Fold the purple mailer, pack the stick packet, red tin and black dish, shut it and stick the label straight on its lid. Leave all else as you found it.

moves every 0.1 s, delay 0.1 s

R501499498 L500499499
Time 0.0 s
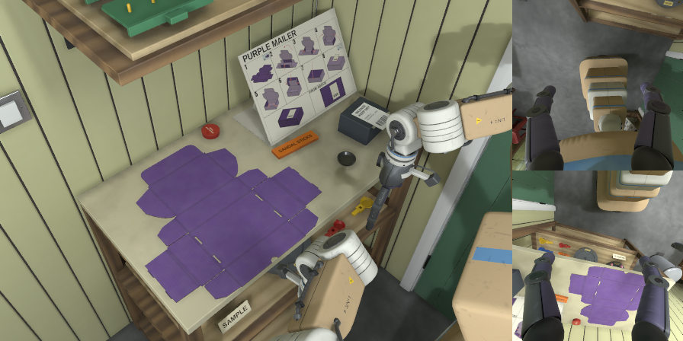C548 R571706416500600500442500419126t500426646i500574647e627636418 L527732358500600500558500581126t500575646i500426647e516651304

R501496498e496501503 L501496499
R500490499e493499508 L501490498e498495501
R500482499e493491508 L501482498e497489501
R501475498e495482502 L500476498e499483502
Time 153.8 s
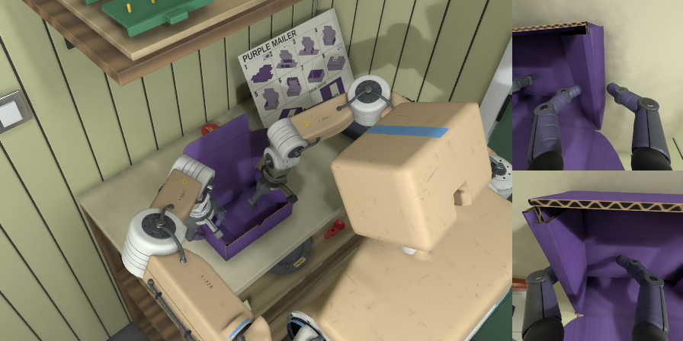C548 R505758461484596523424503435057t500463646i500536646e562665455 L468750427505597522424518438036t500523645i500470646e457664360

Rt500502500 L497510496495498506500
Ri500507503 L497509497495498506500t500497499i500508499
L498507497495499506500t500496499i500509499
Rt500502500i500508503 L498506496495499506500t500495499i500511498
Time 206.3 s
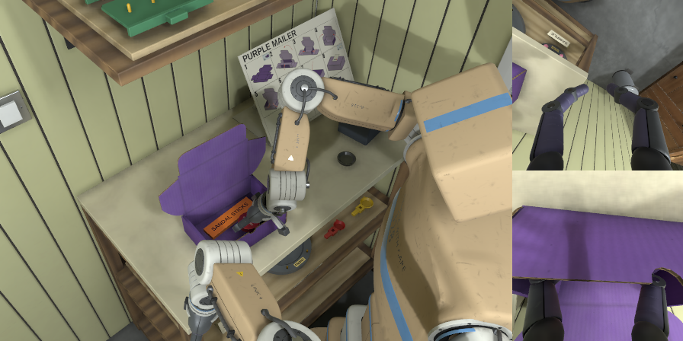C548 R494758442467587535427500432057t500467646i500540646e524658453 L470734354484598508483505402027t500522646i500478647e510651305

Rt500491500
Rt500495500i500499500
hold
R502493500500500499500
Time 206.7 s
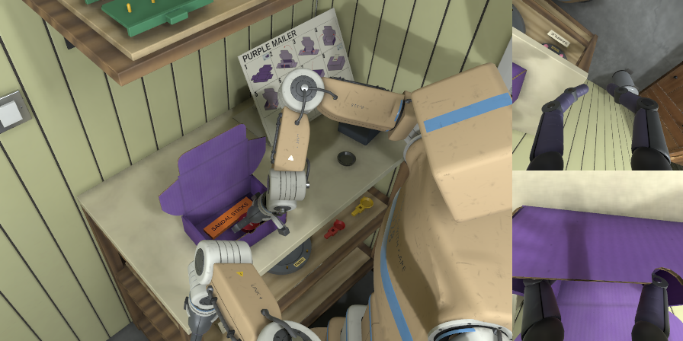C548 R494757442467587535427500432068t500459646i500543646e524658453 L470734354484598508483505402027t500522646i500478647e510651305

R502484500499500498500
R502472500496498496500
R503461501492496493500e516468528
R505454501490494490500
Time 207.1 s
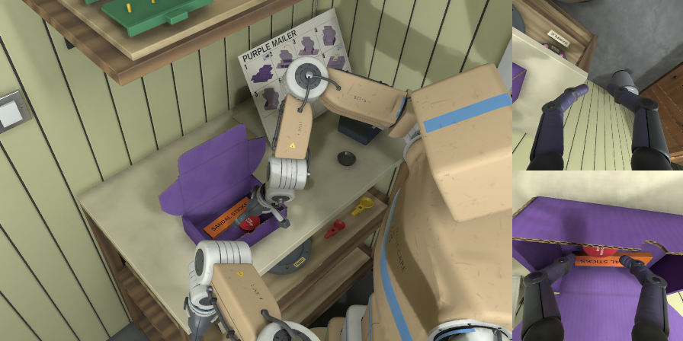C548 R495749442470590531428500430066t500459646i500542646e526653456 L470734354484598508483506402027t500522646i500478647e510651305

R506452501489493488500
R505463501491494490500
R503480500
R501495499498499498500
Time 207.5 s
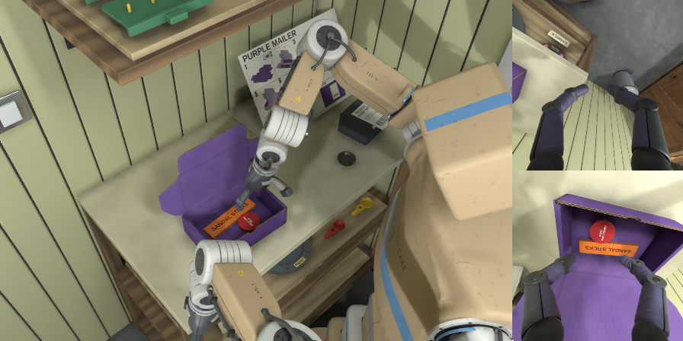C548 R497733442481597516435500424066t500459646i500542646e535640470 L470734355484598508483505402027t500522646i500478647e510651305

hold
R501499499500500500500
R502496500e498503500 L502496500
R502490500e495507505 L501490500e497504500
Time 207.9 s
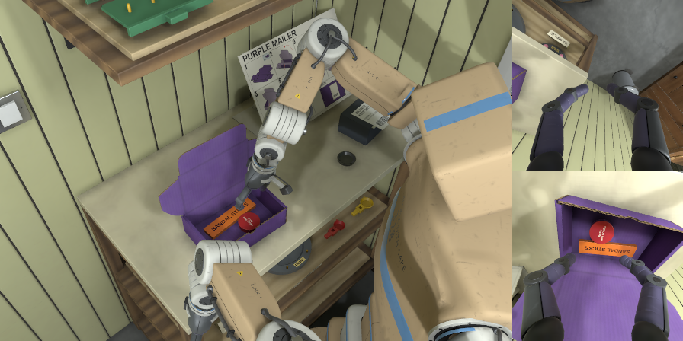C548 R497733442482597516435500424066t500459646i500542646e536640471 L470734355484598508483505402027t500522646i500478647e510651305

R501482500e493507508 L501481499e496502499
R500475500e493503507 L501475499e496496500
R502472500e495495504 L502473499e498491502
R502472500e498485501 L502472499e498489503
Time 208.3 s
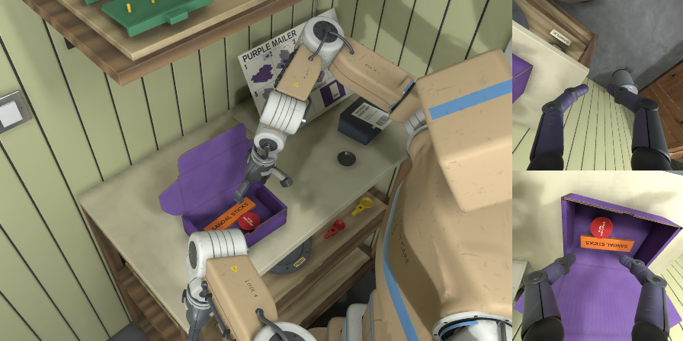C548 R496725442482597515435500424066t500459646i500542646e534641474 L470726355484598509483506402027t500522646i500478647e509650304

R501476499e499481498 L502476499e499489503
R501480499e499482497 L502480499e499488503
R501486499e498485498 L502487499e499489503
hold
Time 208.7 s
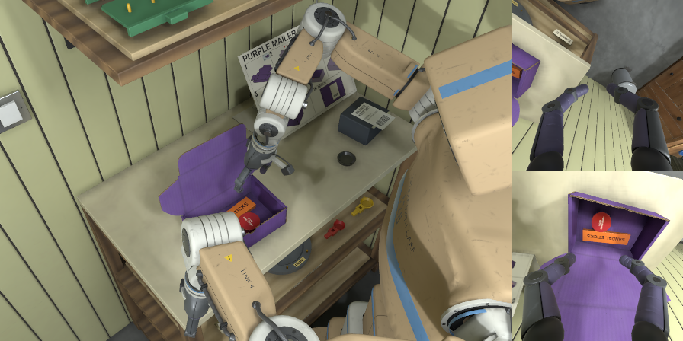C548 R497716442482597516435500424066t500459646i500542646e534634475 L470717354484598508483505402027t500522646i500478647e509645304

hold
R502499500 L501499500
hold
hold
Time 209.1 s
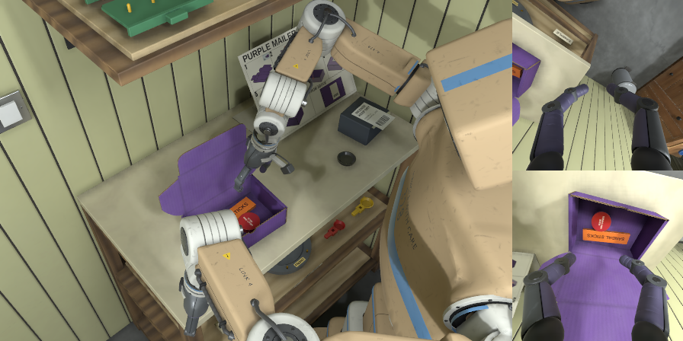C548 R497715442482597516435500424066t500459646i500542646e534632475 L470717355484598508483505402027t500522646i500478647e509644304

B500501499
B501503492
B503508481
B504513470
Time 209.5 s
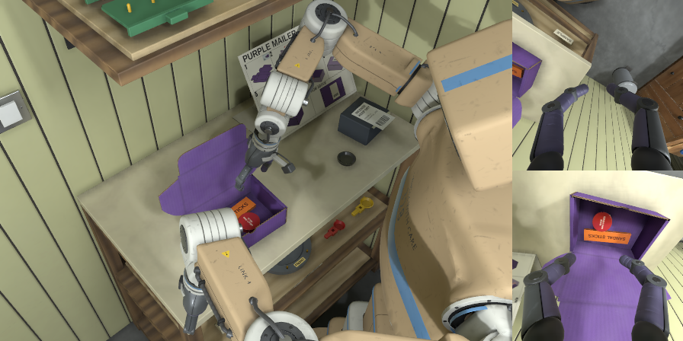C548 R497715443482597516434500425066t500459646i500542646e534632475 L469716356484598508481505402027t500522646i500478647e508644305

B506517459
B508520449
B509524439
B510527433
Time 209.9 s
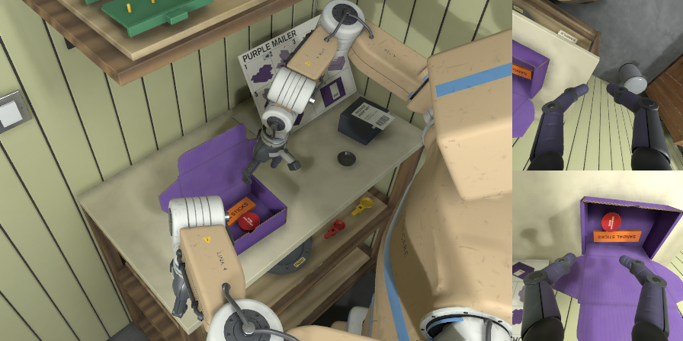C548 R503715448484597518425500434066t500459646i500542646e543632474 L464716365485598511469505405027t500522646i500478647e497644309

B511531426
B512532423
B513532421
B513532420
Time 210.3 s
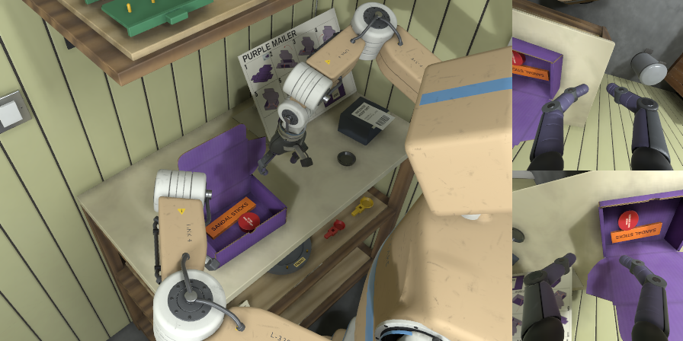C548 R515715453488597521412500453066t500459646i500542646e559632471 L459716381488598514449505414027t500522646i500478647e479644319

B513532420
B512532422
B511530426
B510527434
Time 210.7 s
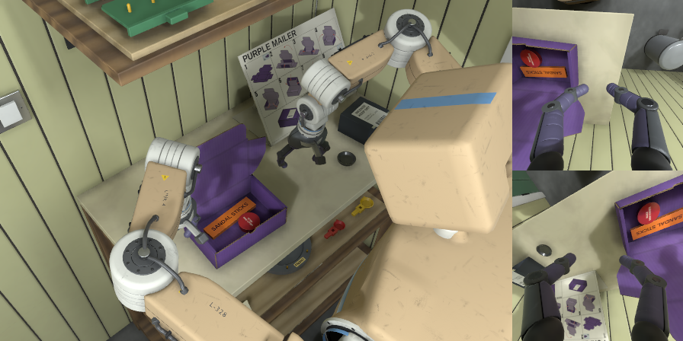C548 R528715457494597523403500474066t500459646i500542646e576632464 L457717399491598516431505428027t500522646i500478647e462644335

B510524440
B508520450
B506517460
B504512472
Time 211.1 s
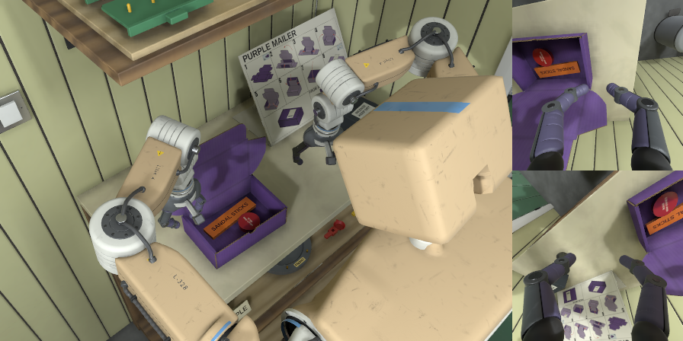C548 R538715458498597524400500490066t500459646i500542646e587632456 L458717413494598517420505441027t500522646i500478647e452644349

B502507483
hold
hold
hold
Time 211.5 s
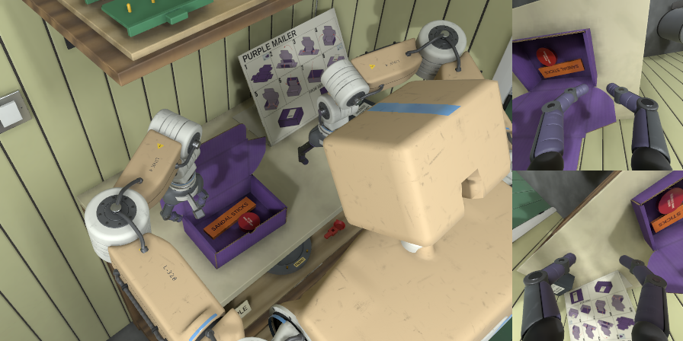C548 R541715457499597524400500495066t500459646i500542646e590632453 L459716416495598518417505444027t500522646i500478647e449644354

hold
hold
R508504509500498500500t500496500i500504500e509498502 L498500494501500497500
R517510522500495500500e520504507 L497501490501499495500e489501489
R524514532499492500500 L495503486501498492500e485500484
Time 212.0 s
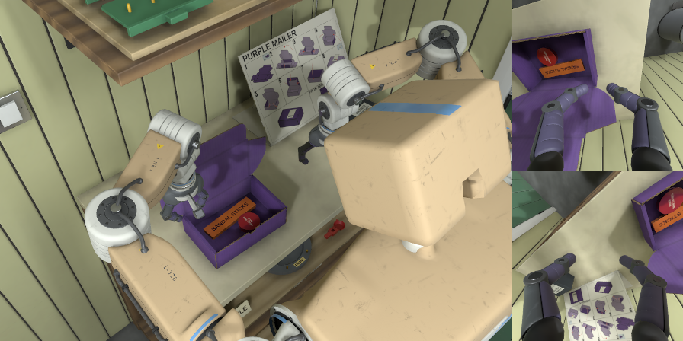C548 R542716459498597524400500494068t500458646i500542646e591632453 L459717415496598518417507444027t500522646i500478647e448644352

R530518539499491500500 L494504484501498490500e483501481
R533520544499490500500t500499500 L493505481501499489500e481503477
R533521545500490500500 L494505481501499488500e483504478
R533520543500490500500 L493505481501498488500e485503478
